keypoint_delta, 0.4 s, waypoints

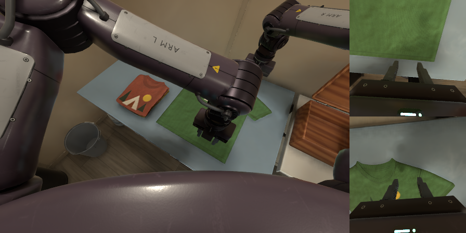R 349 492 480, 0 100 0, 84 0 -55, 47. L 114 464 185, 0 100 0, 84 0 -54, 46. Base. Camera 1357, 0 86 50, 100 0 0

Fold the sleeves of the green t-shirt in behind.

R499541511500499503499500502 L520568485502499499503501500 B500500500
